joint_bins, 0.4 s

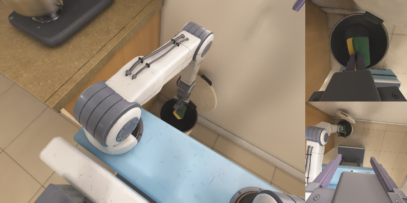R joints -21 0 85 0 95 21, 578 -68 1170, 0 0 -100, 0 -100 0, 80. L joints -7 92 85 2 3 15, 653 136 445, -1 0 -100, 17 -99 0, 7. Torso joints 622. Camera 213 34 1343, 38 25 -89, 54 -84 0

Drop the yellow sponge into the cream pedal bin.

128 128 128 128 128 128 255 125 173 71 124 140 135 17 128
